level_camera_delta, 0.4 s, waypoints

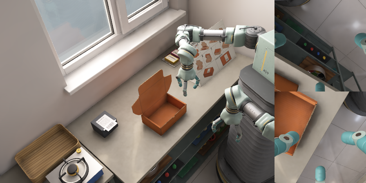R 142 1031 1038, 0 100 -1, 67 -1 -74, 72, tips 0 -44 147, 38 22 147, -38 22 147. L 305 1069 769, 0 100 0, 42 0 -91, 113, tips 0 65 147, 56 -32 146, -56 -32 146. Base. Camera 1291, -9 70 71, 99 13 0

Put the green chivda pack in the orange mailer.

R516481618496557499501t500500500i500500500m499500500 L500499502500500500501t500500500i500500500m500500500 B500500500
